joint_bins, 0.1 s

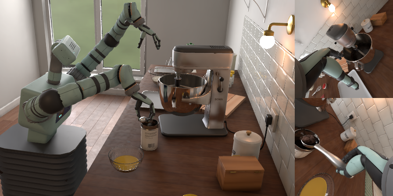R joints 126 76 -87 96 115 -94 69, 587 -255 200, -1 -17 -98, 100 7 -3, 20, tips 13 22 104, 14 55 105, 4 54 105. L joints 145 59 -76 68 141 -126 87, 532 165 405, 0 0 -100, -100 0 0, 81, tips 13 10 103, 18 -89 104, 3 -89 105. Torso joints 164. Camera 771 -1372 734, -14 92 -36, 99 16 2

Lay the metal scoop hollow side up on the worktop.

127 129 129 127 129 130 127 16 128 128 128 128 128 128 128 128 128 128 128 128 128 128 128 128 255 128 128 128 128 128 128 128 128 128 128
